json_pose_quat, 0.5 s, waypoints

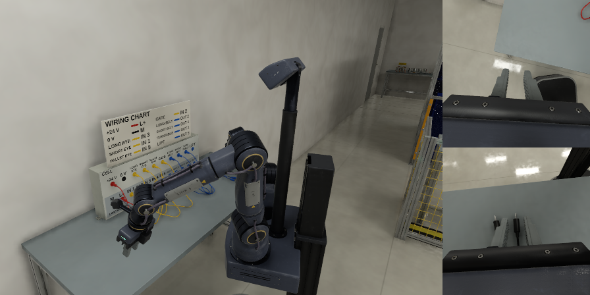R 198 -665 45, -66 25 -71, 36 93 0, 26. L 407 408 254, 36 -7 -93, -20 -98 0, 26. Base. Camera -49 1029 890, 24 -90 -37, -96 -27 2
{"right": {"position": [0.198, -0.665, 0.045], "rotation": [0.377, -0.168, -0.908, -0.068], "gripper": 0.026}, "left": {"position": [0.407, 0.408, 0.254], "rotation": [0.018, 0.977, -0.101, 0.188], "gripper": 0.026}, "base": [0.000, 0.000, 0.000]}

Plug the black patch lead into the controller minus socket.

{"right": {"position": [0.196, -0.665, 0.017], "rotation": [0.378, -0.162, -0.909, -0.068]}}
